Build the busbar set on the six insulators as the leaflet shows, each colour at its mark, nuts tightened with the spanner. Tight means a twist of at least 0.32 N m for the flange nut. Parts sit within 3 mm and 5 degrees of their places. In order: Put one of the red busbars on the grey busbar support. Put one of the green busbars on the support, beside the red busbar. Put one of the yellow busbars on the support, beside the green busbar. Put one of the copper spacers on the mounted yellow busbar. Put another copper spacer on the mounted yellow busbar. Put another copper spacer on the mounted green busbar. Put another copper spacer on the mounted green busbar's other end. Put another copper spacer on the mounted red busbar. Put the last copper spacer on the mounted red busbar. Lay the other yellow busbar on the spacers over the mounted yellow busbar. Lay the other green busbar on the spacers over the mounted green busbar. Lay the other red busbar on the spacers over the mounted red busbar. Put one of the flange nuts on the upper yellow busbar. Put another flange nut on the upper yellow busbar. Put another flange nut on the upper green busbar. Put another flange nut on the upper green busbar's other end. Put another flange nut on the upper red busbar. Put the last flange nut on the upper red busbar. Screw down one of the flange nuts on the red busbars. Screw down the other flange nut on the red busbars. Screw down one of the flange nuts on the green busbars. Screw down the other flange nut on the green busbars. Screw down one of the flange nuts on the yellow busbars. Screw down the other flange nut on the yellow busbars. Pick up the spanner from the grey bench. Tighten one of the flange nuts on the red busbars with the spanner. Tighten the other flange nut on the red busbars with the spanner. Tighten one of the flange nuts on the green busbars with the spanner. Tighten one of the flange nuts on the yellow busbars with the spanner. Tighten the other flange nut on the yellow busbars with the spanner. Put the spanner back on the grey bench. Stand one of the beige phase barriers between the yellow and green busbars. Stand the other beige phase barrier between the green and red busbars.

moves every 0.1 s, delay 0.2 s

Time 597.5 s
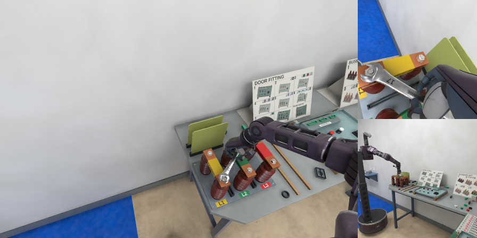C549 R555658336519594471427533559005t514526591i515549590m505538553r491536548l482532546e596579285 E491549

R503500496500504500500
R508500492500511500500
R512500489500517499500
R513500487500520499500
R510500488500516500500
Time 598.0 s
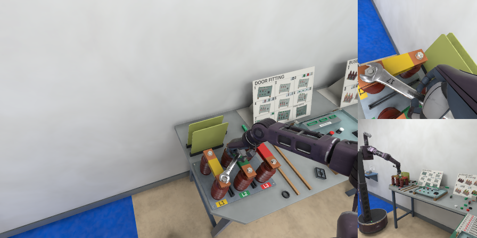C549 R558658334516594469435534568005t514526591i515549590m505538553r491536548l482532546e598578283 E491549

R505500492500509500500
hold
hold
hold
R504499493500506500500
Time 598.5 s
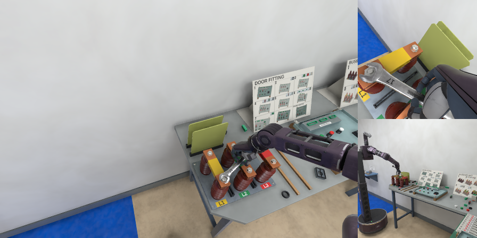C549 R560658331511594467446534577005t514526591i515549590m505538553r491536548l482532546e600577280 E491549

R507500489500512500500
R509500486500516500500
R507500486500515500500
R505500489500510499500
hold
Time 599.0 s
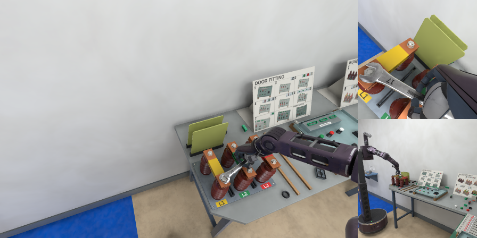C549 R563658327504594466462533586005t513526591i515550590m505538553r491536548l482532546e603575276 E491549

hold
hold
R503500492500506500500
R504500489500510500500
R504500489500509500500
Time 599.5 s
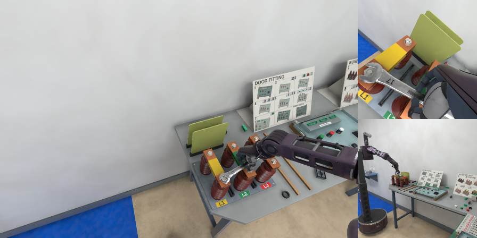C549 R563658327503594465466533588005t513526591i515550590m505538553r491536548l482532546e604575275 E491549

hold
hold
hold
R502501492500504499500
R503501489500508499500
R503500490
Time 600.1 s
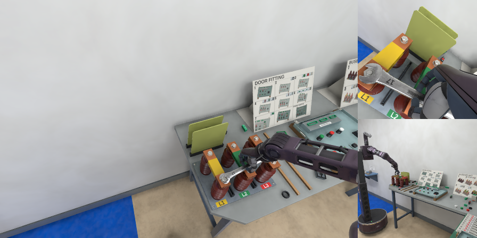C549 R564658325499594466473533590005t513527591i515550590m505538553r491536548l482532546e605574273 E491549

R502500493499503500500
hold
hold
hold
R499500500500494499500
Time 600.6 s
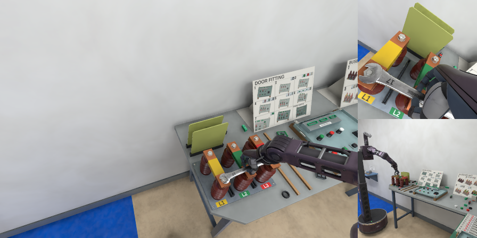C549 R564658323497594465479534592005t513527591i515551590m505538553r491536548l482532546e606574272 E491549

R497500503500489499500
R497500503500491500500
hold
R498499500
hold
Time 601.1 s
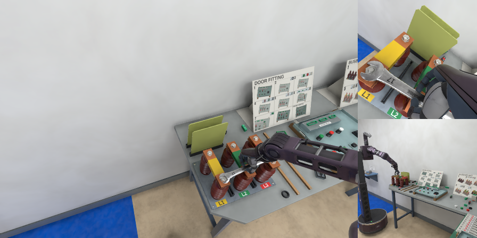C549 R564659325501594465470534589005t514526591i515549590m505538553r491536548l482532546e605574274 E491549

hold
hold
R498499501501497500500
R497499503500495500500
R498499504500496500500
R501499503
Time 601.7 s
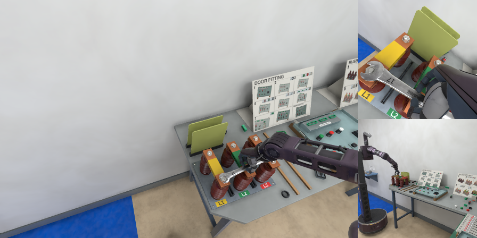C549 R563658326502594465468533589005t514526591i515549590m505538553r491536548l482532546e604575275 E491549

R503499503
R504498503
R503498502
R501499501
hold
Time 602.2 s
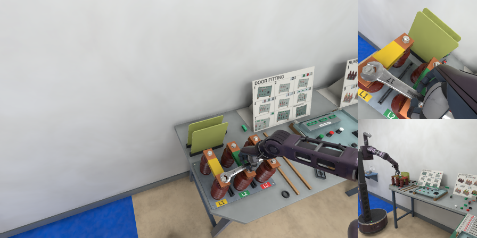C549 R565658328502594465466533588005t514526591i515549590m505538553r491536548l482532546e604575275 E491549

hold
hold
R501499501
R504498503
R506497505
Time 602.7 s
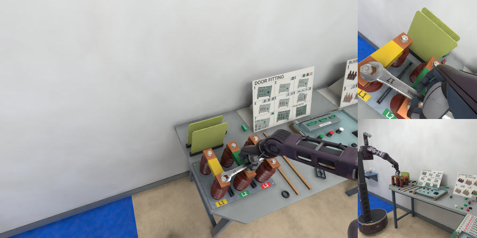C549 R565658328502594465466533588005t514526591i515549590m505538553r491536548l482532546e604575275 E491549

R506495505
R503484503
R500472499501498500500
R494470494503493500500
R490478490504487501500
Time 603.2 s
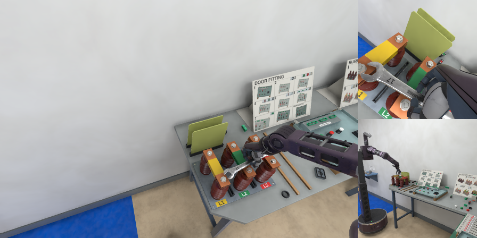C549 R568653330503594466465533588005t514526591i515549590m505538553r491536548l482532546e605572274 E491549

R487487487505483502500
R486493487506482503500
R485496486506481502500
R485496486506481502500
R485495486506481503500
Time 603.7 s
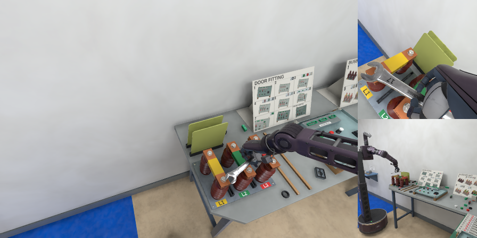C549 R562646325508597476442524578005t514526591i515549590m505538553r491536548l482532546e608568270 E491549

R485495485506481504500
R486496485506480504500
R486496485505480504500
R485496486505481505500
R485495486505481505500
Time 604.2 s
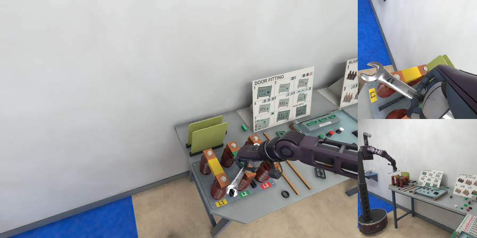C549 R555644318508599490416512553005t514525591i515549590m505538553r491536548l482532546e610566268 E491549

R486495486505481505500
R487496487504481505500
R488497489503484505500
R490497491503487503500
R494498495502493502500
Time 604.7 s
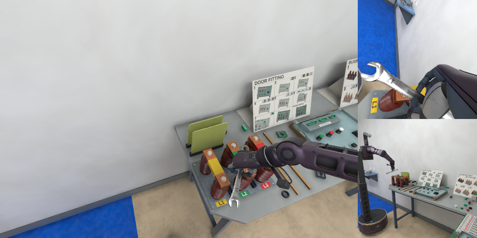C549 R549643312501600499404502528005t514525591i515549590m505538553r491536548l482532546e610565267 E491549

hold
hold
hold
hold
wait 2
R498500500
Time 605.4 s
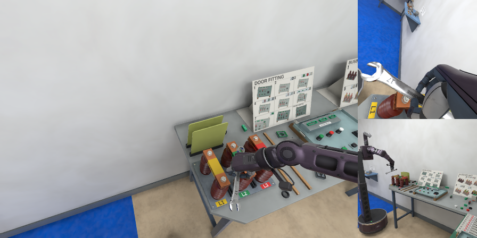C549 R548642311499600500402499522005t514525591i515549590m505538553r491536548l482532546e610565266 E491549

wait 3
B500499500
B500495501
R499499499 B499490502
B499485502
B498480503
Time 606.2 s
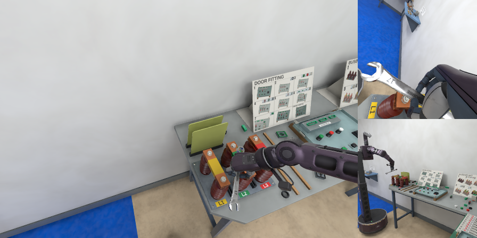C549 R548642311500600500402500522005t514525591i515549590m505538553r491536548l482532546e612566267 E491549

B498475504
B497471505
B498467506
B497462506
B497457507
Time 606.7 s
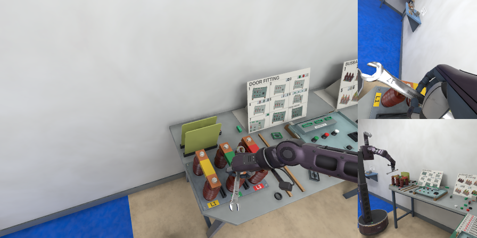C549 R548643311500600500402499522005t514525591i515549590m505538553r491536548l482532546e612566267 E491549

B496454507
B496450508
B496447509
B496445509
B496443509
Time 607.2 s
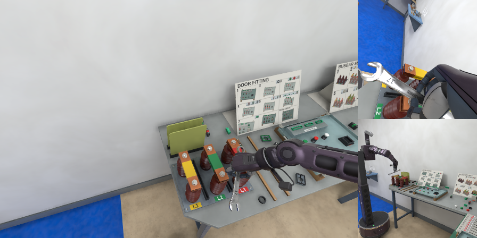C549 R548642311500600500402499522005t514525591i515549590m505538553r491536548l482532546e613566267 E491549

B496440510
B496439510
B495437510
B495437510
B495438510
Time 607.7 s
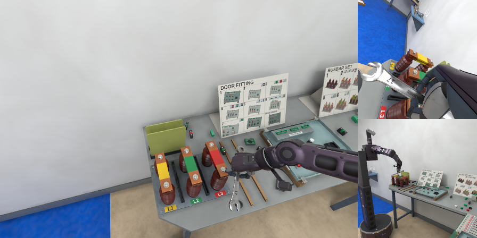C549 R548642311500600500402500522005t514525591i515549590m505538553r491536548l482532546e614566267 E491549

B496438510
B496438511
B496439510
B495441510
B495442509
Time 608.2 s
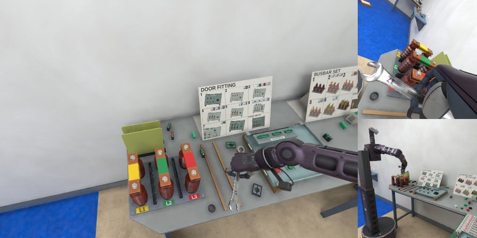C549 R548642311499600500402499522005t514525591i515549590m505538553r491536548l482532546e610566266 E491549

B496444509
B496447509
B496450508
B497454507
B497457507
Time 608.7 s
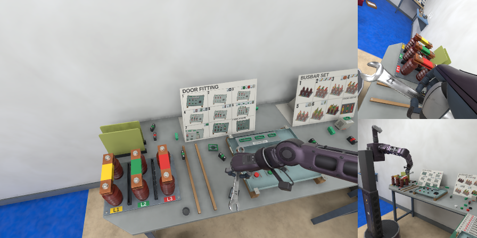C549 R548643311499600500402499522005t514525591i515549590m505538553r491536548l482532546e612566267 E491549

B497462507
B497466506
B498470504
B498475504
B498480503
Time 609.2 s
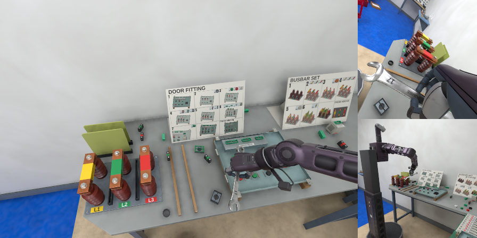C549 R548643311499600500402499522005t514525591i515549590m505538553r491536548l482532546e611566267 E491549

B499485503
B499490502
B500495501
B500497500
B501495501
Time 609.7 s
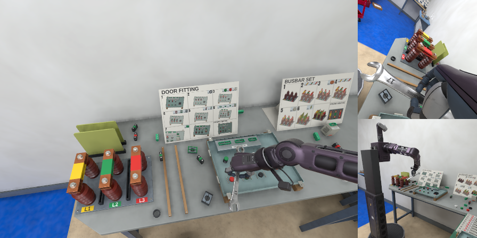C549 R548643311499600500402499522005t514525591i515549590m505538553r491536548l482532546e610566266 E491549

B501490502
B502484502
B503478503
B503474504
B504469505
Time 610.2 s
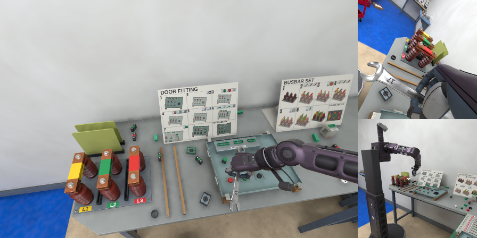C549 R549642311500600500402500522005t514525591i515549590m505538553r491536548l482532546e612566267 E491549

B504465506
B505461507
B505457507
B506453507
B507449508
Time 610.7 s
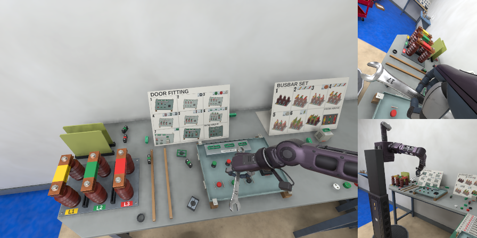C549 R548642311500600500402499522005t514525591i515549590m505538553r491536548l482532546e611566267 E491549

B507447509
B507445509
B507442509
B508440510
B508439510
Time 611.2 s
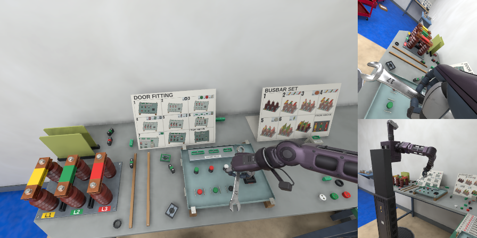C549 R548642311500600500402499522005t514525591i515549590m505538553r491536547l482532546e613566268 E491549

B508438510
B508438510
B508438510
B508438510
B508439510
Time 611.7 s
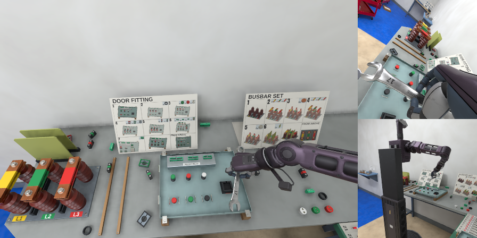C549 R548643311499600500402499522005t514525591i515549590m505538553r491536548l482532546e613566268 E491549

B508440510
B508442509
B507444509
B507446509
B507449508
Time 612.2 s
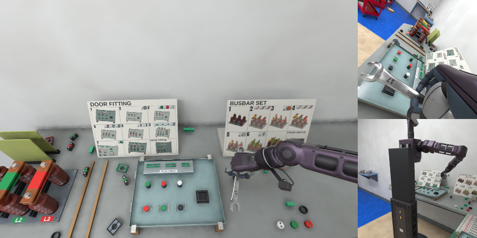C549 R548643311499600500402499522005t514525591i515549590m505538553r491536547l482532546e613566268 E491549

B506452508
B505455507
B505459507
B505463506
B504469505
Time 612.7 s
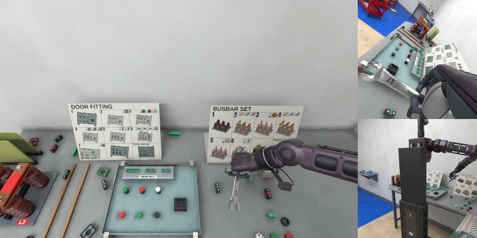C549 R548643311499600500402499522005t514525591i515549590m505538553r491536547l482532546e612566267 E491549

B503473504
B503477504
B502482503
B502487502
B501493501
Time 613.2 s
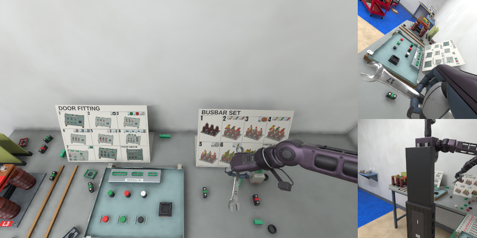C549 R548642311499600500402499522005t514525591i515549590m505538553r491536548l482532546e611566267 E491549

hold
hold
hold
hold
hold
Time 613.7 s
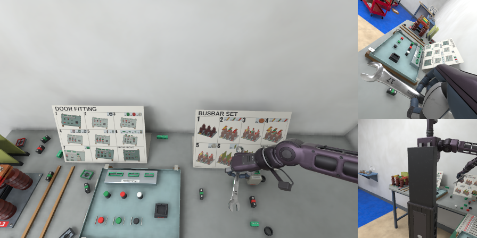C549 R548642311500600500402499522005t514525591i515549590m505538553r491536548l482532546e610566267 E491549

hold
hold
hold
R497515499
R496531499
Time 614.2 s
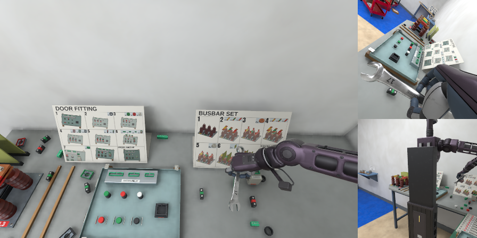C549 R548643311499600500402499522005t514525591i515549590m505538553r491536548l482532546e610566266 E491549

R495546499
R494552500
R493555500
R493557499
R493555499
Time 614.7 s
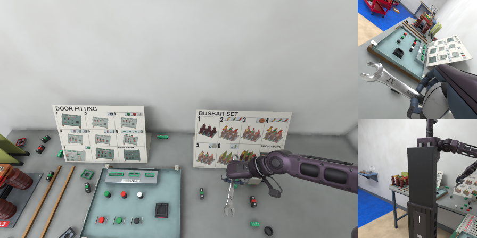C549 R546662311499600500402499522005t514525591i515549590m505538553r491536548l482532546e604579271 E491549

R494554499
R495546499
R496536499
R497527500
R498523500
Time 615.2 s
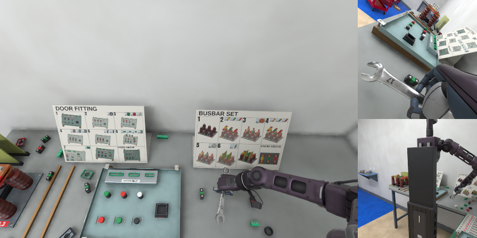C549 R544688311499600500402499522005t514525591i515549590m505538553r491536547l482532546e593598271 E491549

R499520500e486514500
R499520500e486513501
R500520500e485514500
R499518499
R499511499
